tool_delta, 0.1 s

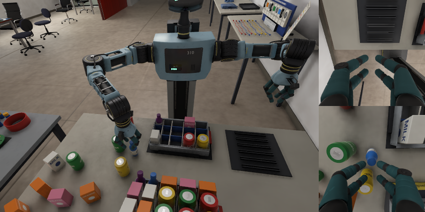R -170 588 432, 0 100 0, 98 0 -18, 22, tips 19 -20 130, 19 18 130, -19 19 130, -19 -18 130. L 485 473 566, 0 100 0, -98 0 18, 14, tips 18 15 131, 19 -15 131, -19 -16 131, -19 15 131. Base. Camera 703, -4 66 75, 100 6 0

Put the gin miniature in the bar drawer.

R500500515500500500505t500498500i500504501m500504501r500496501 L500500500500500500501i500500500m500500500r500500500 B500500500
